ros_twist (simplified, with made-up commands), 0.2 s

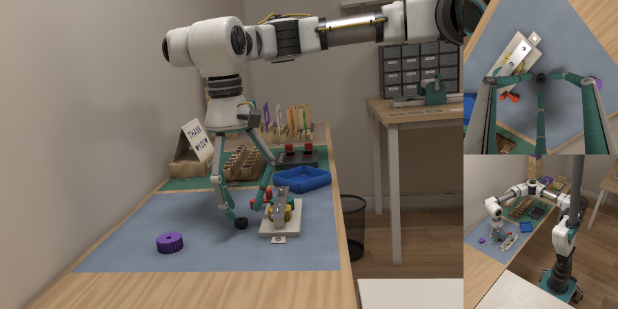R 513 122 40, 0 0 -100, 97 24 0, 46, tips 0 -29 199, 26 15 200, -25 15 200. Camera 339 811 311, 24 -94 -23, -97 -22 -12

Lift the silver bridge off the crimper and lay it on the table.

twist: {linear: {x: -0.098, y: -0.047, z: 0.091}, angular: {x: 0.00, y: 0.00, z: -0.34}}
gripper: {position: 0.046}
thumb: {thumb_x: 0.000, thumb_y: 0.000, thumb_z: 0.000}
index: {index_x: 0.000, index_y: 0.000, index_z: 0.000}
middle: {middle_x: 0.000, middle_y: 0.000, middle_z: 0.000}
